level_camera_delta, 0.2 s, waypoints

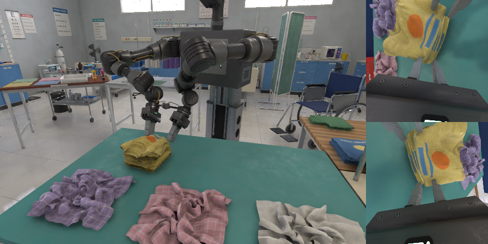R -164 420 891, -8 79 -61, -40 -58 -70, 26. L -57 421 841, -43 79 -44, 29 58 76, 26. Base. Camera 1277, 0 37 93, 100 0 0

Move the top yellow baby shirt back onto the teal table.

R500497504500500500500 L502497504 B500500500
